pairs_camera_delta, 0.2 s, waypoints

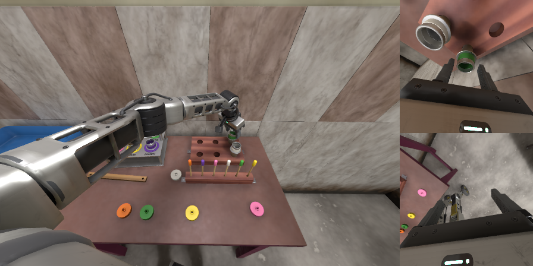R 449 194 216, 0 73 68, 81 40 -43, 110. L 160 -4 648, 28 55 79, -60 -54 59, 55. Base. Camera 1342, 0 -73 -68

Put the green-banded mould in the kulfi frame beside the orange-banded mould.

R: position x=+0 y=+0 z=+0 | L: position x=+0 y=+9 z=+7 rotation rx=+0.0 ry=+0.0 rz=+0.0 | base forward=+0 left=+0 turn_left=+0.0
